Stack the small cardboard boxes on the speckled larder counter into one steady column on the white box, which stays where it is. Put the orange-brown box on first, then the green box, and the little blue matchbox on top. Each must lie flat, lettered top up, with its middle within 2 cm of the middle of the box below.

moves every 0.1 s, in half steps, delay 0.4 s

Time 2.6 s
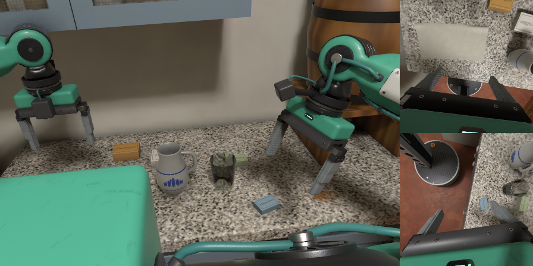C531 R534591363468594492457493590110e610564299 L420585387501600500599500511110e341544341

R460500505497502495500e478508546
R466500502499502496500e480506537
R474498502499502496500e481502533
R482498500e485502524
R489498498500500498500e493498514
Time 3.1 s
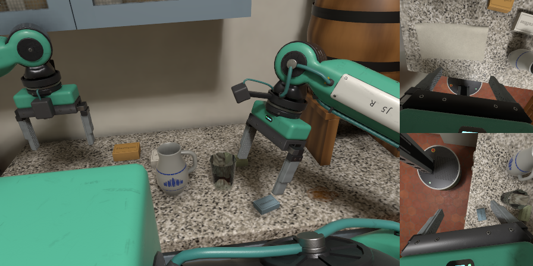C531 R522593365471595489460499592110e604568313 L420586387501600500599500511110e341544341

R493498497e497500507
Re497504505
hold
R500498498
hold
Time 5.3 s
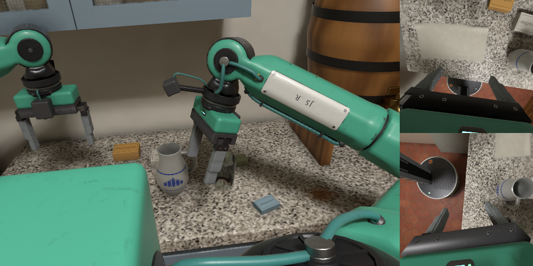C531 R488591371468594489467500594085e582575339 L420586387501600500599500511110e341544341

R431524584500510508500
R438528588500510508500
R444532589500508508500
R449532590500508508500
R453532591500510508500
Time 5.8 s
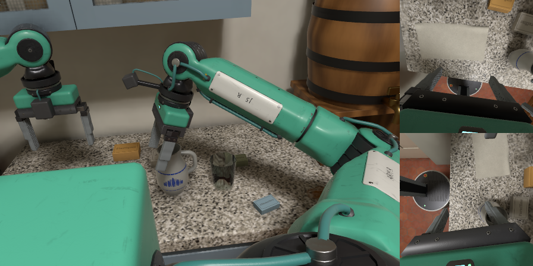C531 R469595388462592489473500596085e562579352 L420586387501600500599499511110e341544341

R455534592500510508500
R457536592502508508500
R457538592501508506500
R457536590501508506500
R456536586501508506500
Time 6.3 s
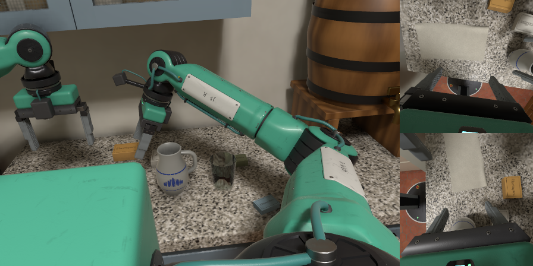C531 R455603411455589490481501598085e545581359 L420586387501600500599499511110e341544341

R457534580501506506500
R460528567501506506500
R467522553
R477512534502504502500
R486506520
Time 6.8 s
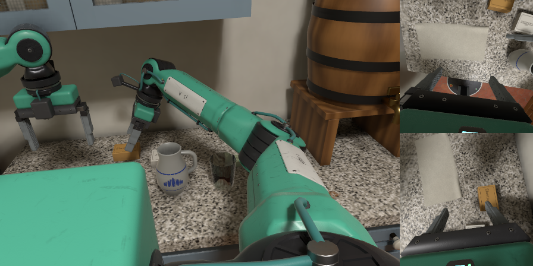C531 R443613435450586492487501599085e522578364 L420586387501600500599499511110e341544341

R495502507
hold
hold
R503498497 L502498498
R503502497
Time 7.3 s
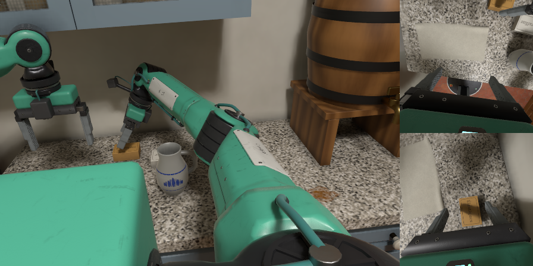C531 R435618445448585494489500599085e507573365 L419586387501600500599499511110e341544341

R504516499
R506532501
R504542499500500502500
R504544499
R503534497
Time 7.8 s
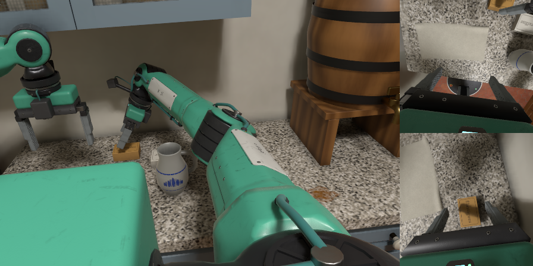C531 R436619445448585494490500599085e507574365 L419586387501600500599499511110e341544341

R503522497
R501510496
hold
hold
R503496495502498500461
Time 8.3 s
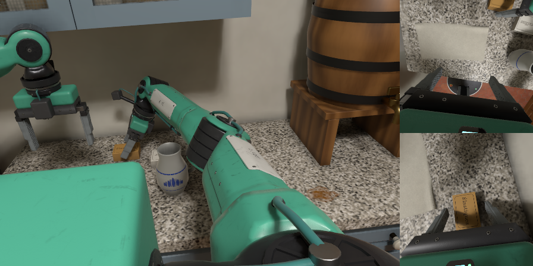C531 R436629446447585494490500599085e505577364 L419586387501600500599499511110e341544341

hold
R503498495500500500500
hold
hold
hold
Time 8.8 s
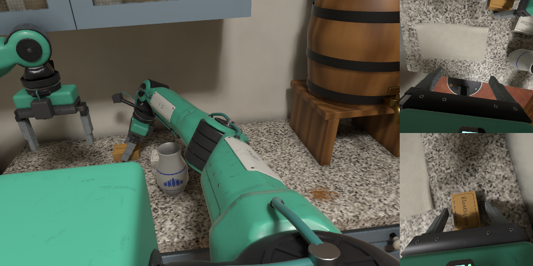C531 R436630446447585495489499599056e505577364 L419586387501600500599499511110e341544341

R501486496
R505474495500500500490
R518460490
R540456485
R563456477
R578460474
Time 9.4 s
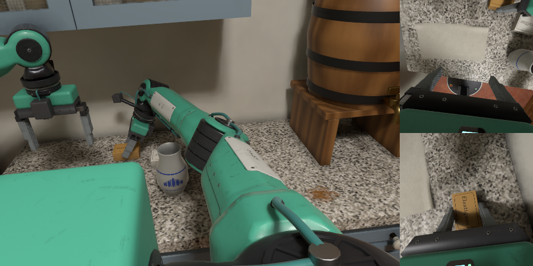C531 R436628446448585495489500599053e505576364 L419586387501600500599499511110e341544341

R588470472
R589482469498500500500
R584490471
R570496474
R549500481
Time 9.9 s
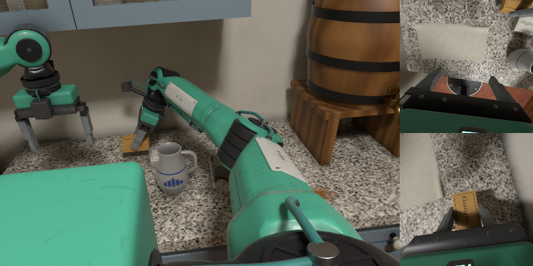C531 R450618442448585495489499599053e528579363 L420586387501600500599499511110e341544341

R532498487e519512492
R515498493
hold
hold
hold
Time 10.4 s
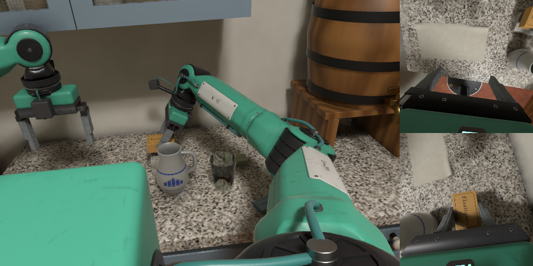C531 R467617436447585495489500599053e544582359 L420586387501600500599499511110e341544341

R500508498
R500518498
R500526500500502500500
R500524500
R500518498
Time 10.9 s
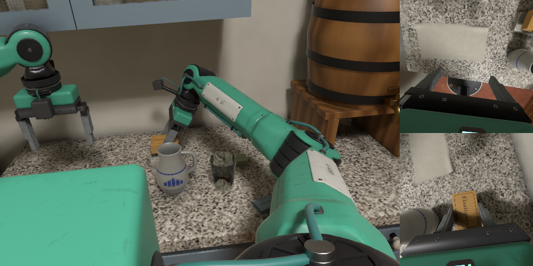C531 R469618436448585494489500599053e544583359 L420586387501600500599499511110e341544341

R500510498
hold
R500500498500500500530
hold
hold
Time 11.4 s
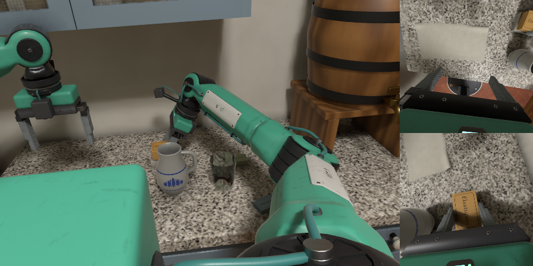C531 R469623436447585495490500600053e543586358 L420586387501600500599499511110e341544341

hold
hold
hold
hold
hold
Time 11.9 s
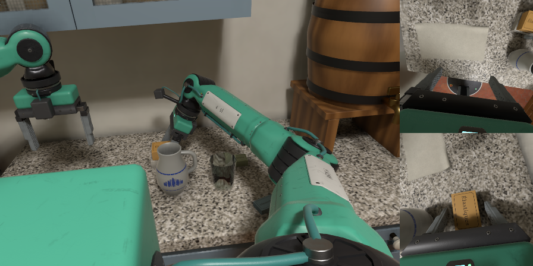C531 R469624436447585495490500600083e543586358 L420586387501600500599499511110e341544341

R502498498
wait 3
R502482498
R502464498
R507446496
R519442496502500498495
R548452493501500494500
R574470491500500492493
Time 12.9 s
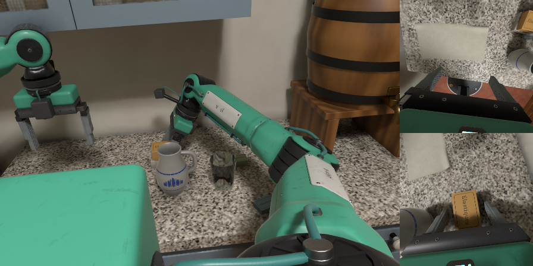C531 R469622436447585495490500600083e544584358 L420586387501600500599499511110e341544341

R593488493500500490500
R600500496502498489496
R601512493501498487500
R601520491501500487495
R598526488501500487500
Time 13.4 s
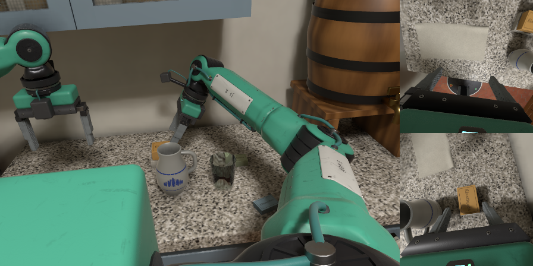C531 R480611435451587495490500600074e553579357 L420586387501600500599499511110e341544341

R593530485501500487500
R581528479502500489500
R566524477500500492500
R549516481
R530510487499498496500
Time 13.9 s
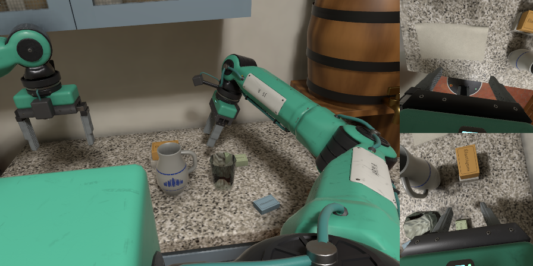C531 R507616433461592496490500599065e567578350 L420586387501600500599499511110e341544341

R513504493
hold
hold
hold
hold
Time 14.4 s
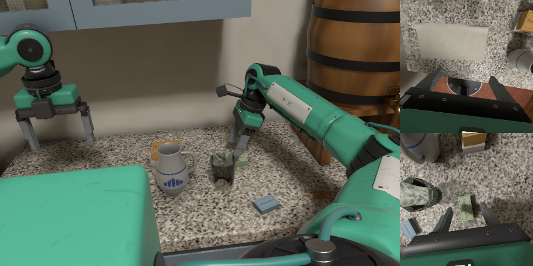C531 R521621429466594496489500599065e573579345 L420586387501600500599499511110e341544341

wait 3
R497510497502500500500
R497526495
R496536493
R497534495
R497528497
R500518498
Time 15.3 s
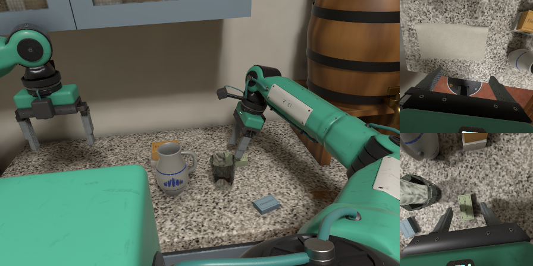C531 R521625429466594497489500599065e573580345 L420586387501600500599499511110e341544341

R500506498
hold
R497498497500502500461
hold
hold
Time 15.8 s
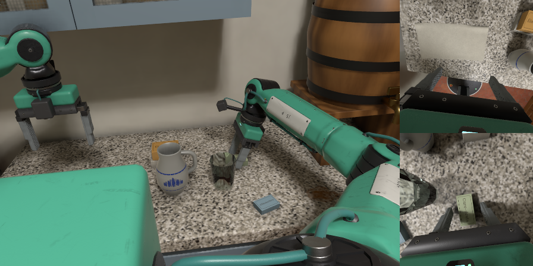C531 R521631429466594496489500599065e573583344 L420586387501600500599499511110e341544341

hold
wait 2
R500486498
R496472499
R474460502
R446456506
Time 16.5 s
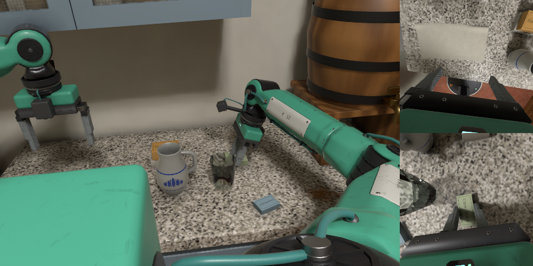C531 R520631429466594497490500599034e573583344 L420586387501600500599499511110e341544341

R420454510
R405452514
R396452512
R395456510
R393464508
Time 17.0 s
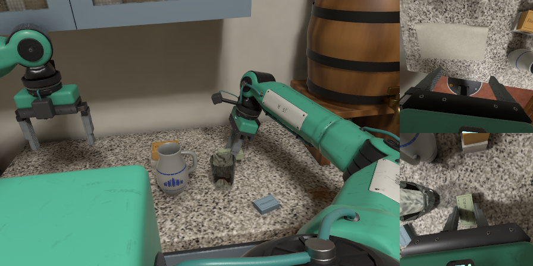C531 R513623430466594497490500599034e569580348 L420586387501600500599500511110e341544341

R393474508
R401480506
R417486505
R439490504502500502500
R462494503
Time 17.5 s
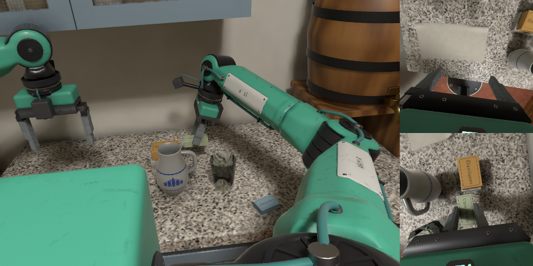C531 R486613434466594496490500599034e551576358 L420586387501600500599500511110e341544341

R484496500
hold
hold
hold
hold
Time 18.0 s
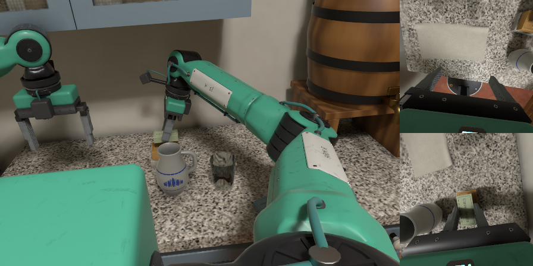C531 R469611435466594497490499599034e541574362 L420586387501600500599499511110e341544341

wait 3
R500510498
R500520500498500498500
R498526500e480516501
R498524500500502500500
R500520498
R502510498
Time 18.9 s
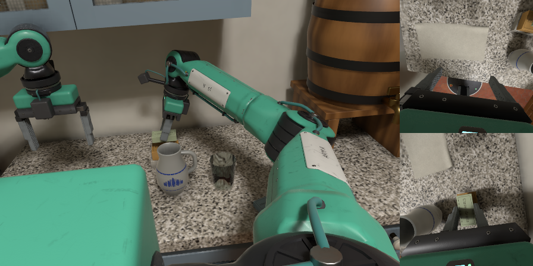C531 R469612435466594497490500599034e541575362 L420586387501600500599499511110e341544341

hold
R500500498500500500529
hold
hold
hold
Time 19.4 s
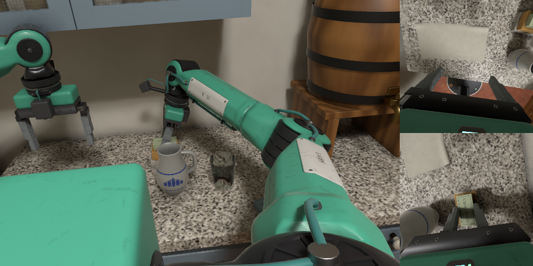C531 R469617436466594497490500600034e540578362 L420586387501600500599499511110e341544341

hold
hold
R502484498
R503470497
R516462496
R534464494
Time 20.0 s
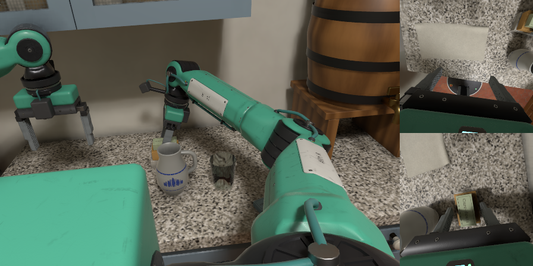C531 R469618436466594496490500600063e540578362 L420586387501600500599499511110e341544341

R565466489
R593468483
R608472477500496502500
R609476475501492504503
R605484468499488506500
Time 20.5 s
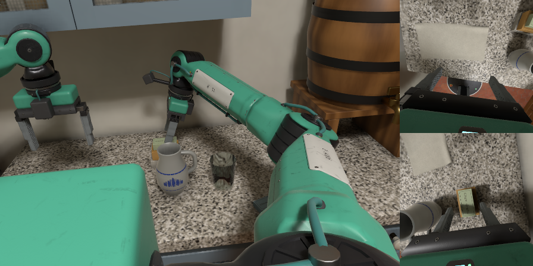C531 R476610435466594497490500600063e546575361 L419586387501600500599499511110e341544341

R602488462498486509500
R598496455496486509500
R597500447496484509500
R590512436496484509500
R582518428496484509500
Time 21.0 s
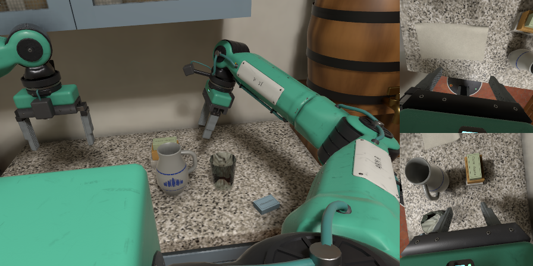C531 R507604427461592494482499598066e567574351 L420586387501600500599499511110e341544341

R570530418496482509500
R558536411496482509500
R542542404496484509500
R529544403495486507500
R518542410497488505500
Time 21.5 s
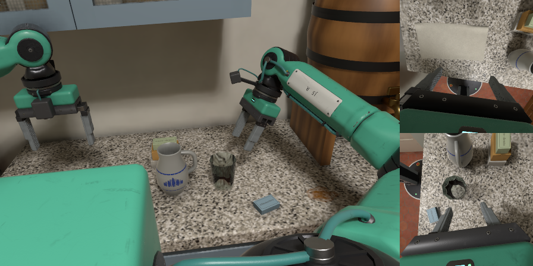C531 R528610409455588485467499594066e586577335 L420586387501600500599499511110e341544341

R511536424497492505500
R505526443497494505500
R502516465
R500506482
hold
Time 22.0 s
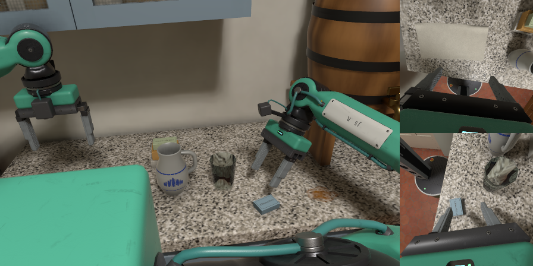C531 R535620387452585478458500591066e599578316 L420586387501600500599499511110e341544341

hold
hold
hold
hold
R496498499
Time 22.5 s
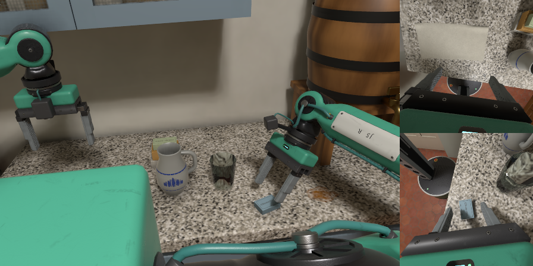C531 R535622384452585477457500590066e602577312 L420586387501600500599499511110e341544341

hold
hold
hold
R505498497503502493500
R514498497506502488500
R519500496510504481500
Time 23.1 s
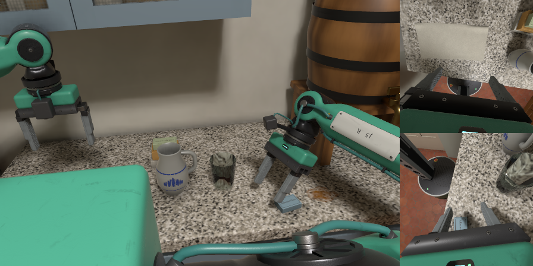C531 R535622384452585477457500590066e601577313 L420586387501600500599499511110e341544341

R522500497512506473500
R524500497513508468500
R524500499515508466500
R526500498515508466500
R526498498513506466500
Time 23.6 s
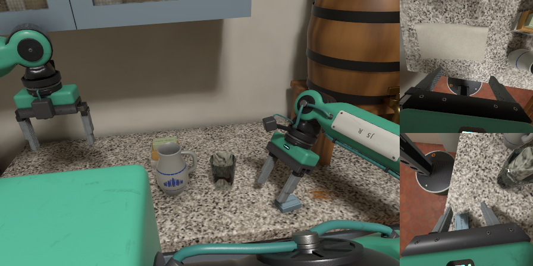C531 R538622384460590482459500591066e603575311 L420586387501600500599499511110e341544341

R524498497512506471500
R520496497511506475500
R516498496508504482500
R510498498505502487500
R505498497
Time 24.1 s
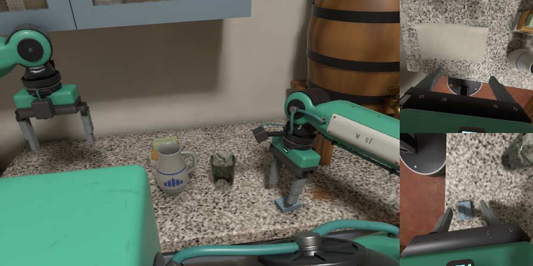C531 R545623384488599495465500594066e604572310 L420586387501600500599499511110e341544341

hold
hold
hold
R498510498
R497524497
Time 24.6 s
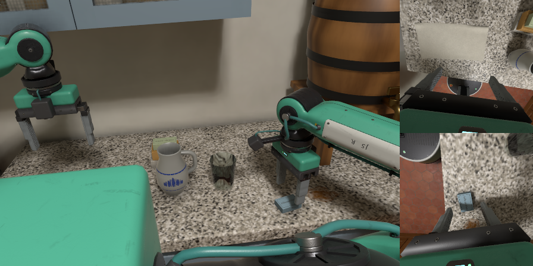C531 R549623384501600500468500595066e605571310 L420586387501600500599499511110e341544341

R497534497498498500500
R497534497
R498526498
R498516498
R500506498
R499500496
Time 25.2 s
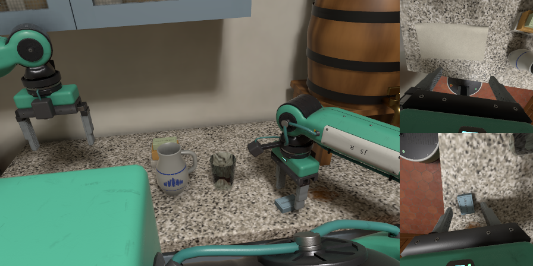C531 R548628383500600499467501594066e604573310 L420586387501600500599499511110e341544341

hold
R498496498502500500461
R498498498
hold
hold
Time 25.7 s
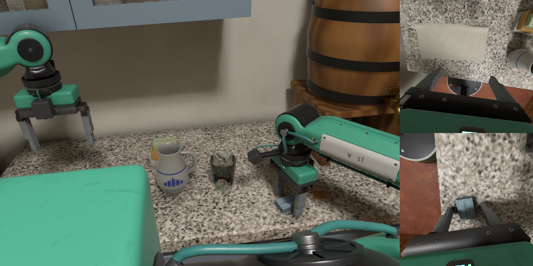C531 R548632383500600499467501594066e604574309 L420586387501600500599499511110e341544341

hold
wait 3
R500486498
R498476500
R492470518500502500500
R485470540
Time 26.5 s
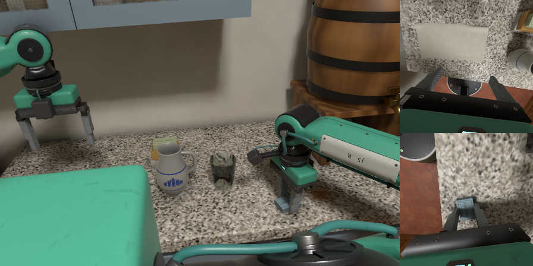C531 R548632383500600500467500594035e604574309 L420586387501600500599499511110e341544341

R474468567500504500500
R466466586500504500500
R458466594500506500500
R451466591502506500500
R444468587502508498500
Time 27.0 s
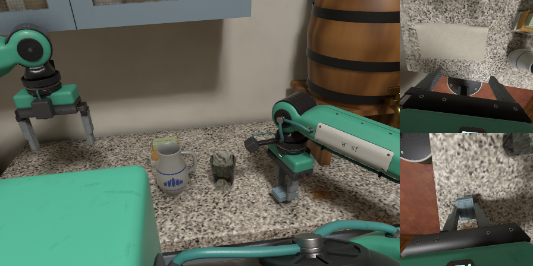C531 R546625392500600500468500595035e600576317 L420586387501600500599500511110e341544341

R439468584502508498500
R432470577502508500500
R424472573502508500500
R416472562502508500500
R410474554502508500500
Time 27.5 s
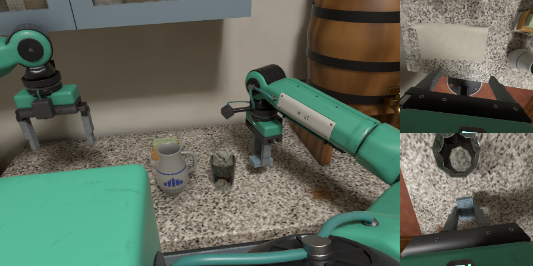C531 R533617415500600499474501597035e582578338 L420586387500600500599500511110e341544341

R403476541502508500500
R398478531502508500500
R394480520502508500500
R392482510502506500500
R392484504502506500500
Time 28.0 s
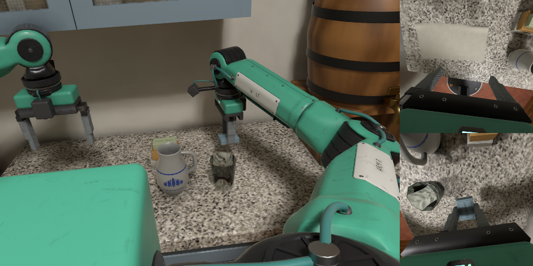C531 R511611431500600499481501598035e560575355 L420586387501600500599500511110e341544341

R395488499502506502500
R405490499500506502500
R420492498500504500500
R442494499
R463496500
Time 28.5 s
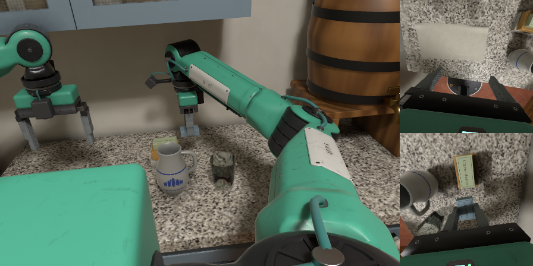C531 R483607435500600500488500599035e539572363 L420586387501600500599499511110e341544341

R484498500500502502500e476506501
hold
hold
hold
R502496498
